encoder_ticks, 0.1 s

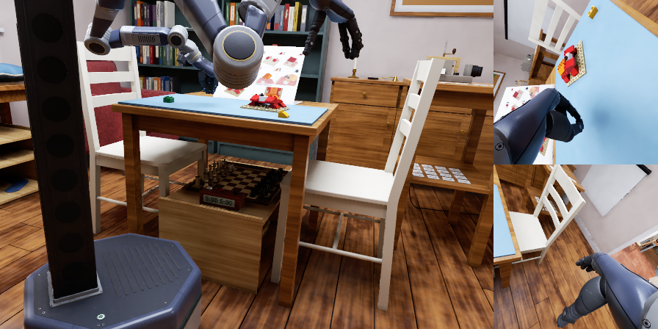R joints 60 47 -44 114 32 -105 21, 464 -343 941, 0 0 -100, 97 -26 0, 96, tips 15 -12 123, 21 106 124, 4 106 125, -13 107 122, -28 104 102. L joints 88 54 -108 116 25 -55 0, 448 282 785, 23 36 -90, -84 54 1, 0, tips 16 -37 124, 16 -57 126, 7 -44 66, -10 -42 59, -21 -41 53. Torso joints 508. Base. Camera -161 -979 912, 51 80 -30, 85 -52 5
2729,2585,1545,3342,2414,848,2290,96,15,-12,123,21,106,124,4,106,125,-13,107,122,-28,104,102,3047,2664,820,3368,2337,1420,2043,0,16,-37,124,16,-57,126,7,-44,66,-10,-42,59,-21,-41,53,508,0,0,2048

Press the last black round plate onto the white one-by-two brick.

2728,2585,1545,3342,2414,848,2290,96,15,-12,123,21,106,124,4,106,125,-13,107,122,-28,104,102,3056,2692,778,3309,2398,1536,1961,0,17,-46,121,18,-46,123,7,-45,64,-11,-43,57,-21,-41,52,508,0,0,2048
